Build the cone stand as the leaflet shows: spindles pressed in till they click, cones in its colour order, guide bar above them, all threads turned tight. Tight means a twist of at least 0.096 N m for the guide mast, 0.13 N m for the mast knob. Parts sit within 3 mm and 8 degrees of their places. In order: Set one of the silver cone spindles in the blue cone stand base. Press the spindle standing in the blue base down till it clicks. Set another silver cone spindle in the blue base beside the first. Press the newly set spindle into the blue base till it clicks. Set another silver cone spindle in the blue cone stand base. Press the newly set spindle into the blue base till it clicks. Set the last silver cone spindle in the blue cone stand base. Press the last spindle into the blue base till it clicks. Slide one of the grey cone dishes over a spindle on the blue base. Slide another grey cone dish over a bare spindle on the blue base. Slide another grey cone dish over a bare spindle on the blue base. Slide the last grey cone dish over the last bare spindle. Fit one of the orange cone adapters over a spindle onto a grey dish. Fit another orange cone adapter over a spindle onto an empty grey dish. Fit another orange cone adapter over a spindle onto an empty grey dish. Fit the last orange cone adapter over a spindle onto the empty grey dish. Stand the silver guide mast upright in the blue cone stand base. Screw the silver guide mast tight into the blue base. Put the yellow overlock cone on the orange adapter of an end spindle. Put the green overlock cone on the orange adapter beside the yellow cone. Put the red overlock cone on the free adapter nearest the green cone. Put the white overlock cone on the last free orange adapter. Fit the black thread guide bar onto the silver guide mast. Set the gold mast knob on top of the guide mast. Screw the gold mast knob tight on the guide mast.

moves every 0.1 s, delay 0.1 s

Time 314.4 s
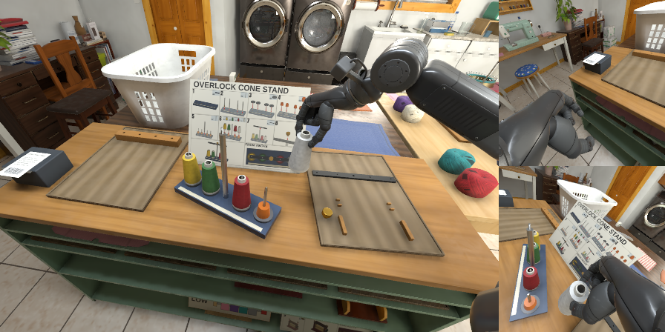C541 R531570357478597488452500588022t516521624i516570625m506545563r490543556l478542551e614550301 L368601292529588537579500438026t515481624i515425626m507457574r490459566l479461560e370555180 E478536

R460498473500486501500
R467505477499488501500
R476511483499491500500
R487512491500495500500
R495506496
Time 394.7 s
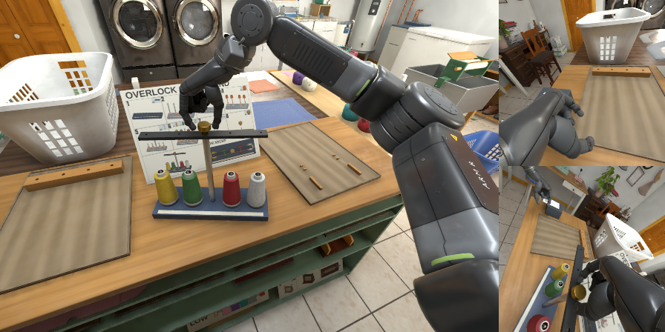C541 R476562355500600500401500514016t502525625i528567626m507544569r490542562l478541556e568542328 L369601292529588537579500438026t515481624i515425626m507457574r490459566l479461560e371555179 E478536

Rt501509500i500492499
Rt506509500i494491499
Rt507508499i494492498
Rt508505500i496495499
Rt509504500i496496498
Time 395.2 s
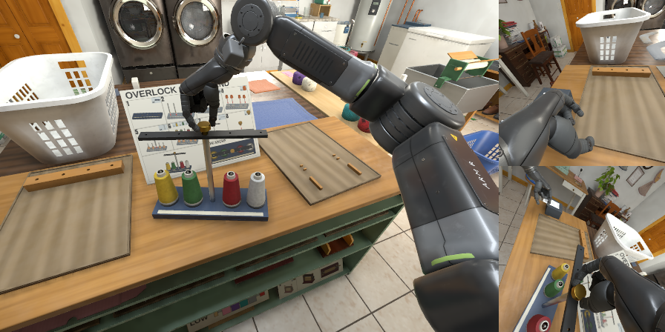C541 R476562355500600500401500514003t499534624i529559625m507544569r490542562l478541556e567542328 L369601292529588537579500438026t515481624i515425626m507457574r490459566l479461560e371555179 E478536

Rt509504500i495496498
Rt510504499i494496498
Rt511505499i493496498
Rt511506498i493495498
Rt511507498i494494498
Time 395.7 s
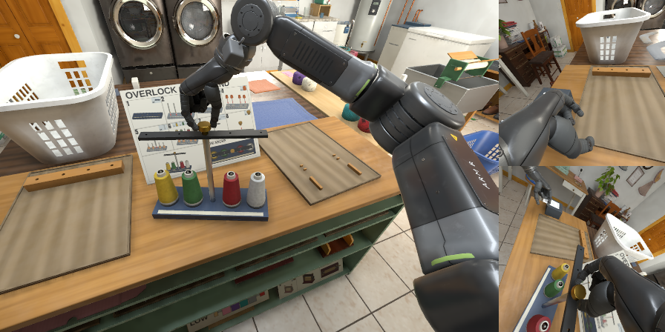C541 R476562355500600500401500514011t506528625i522564625m507544569r490542562l478541556e568542328 L369601292529588537579500438026t515481624i515425626m507457574r490459566l479461560e371555179 E478536

Rt510508498i495493498
hold
Rt503498500i498503500
Rt502496499i500505499
Rt499496499i501504499
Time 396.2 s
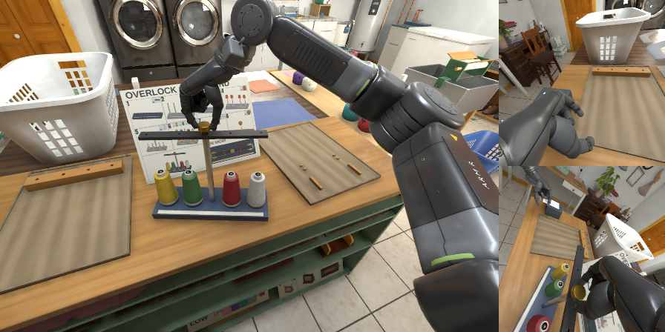C541 R476562355500600500401500514016t514525625i515567626m507544569r490542562l478541556e568542328 L369601292529588537579500438026t515481624i515425626m507457574r490459566l479461560e371555179 E478536

Rt493499500i507502500
Rt487503500i513497500
Rt485507500i515493500
Rt490509500i510492500
Rt497509500i502492500
